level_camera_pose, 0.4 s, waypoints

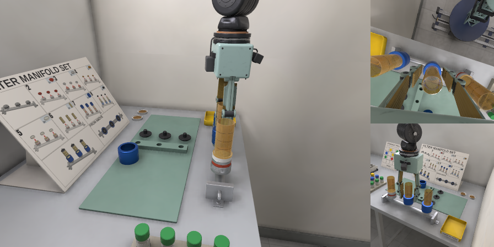R 115 282 565, 0 100 0, 1 0 -100, 72. Camera 389, 1 43 90, 100 -2 0
R529570391500600500501500400072

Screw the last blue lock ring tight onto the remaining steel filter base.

R529558391500600500536500407072
